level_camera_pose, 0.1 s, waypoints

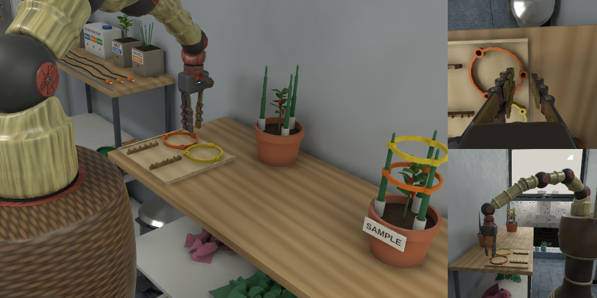R -81 643 1488, 0 100 -1, 75 1 66, 29. Camera 1501, 1 44 90, 100 -3 0
R480661622500600499575501566029

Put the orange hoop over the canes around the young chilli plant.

R480660622499600500575500566029
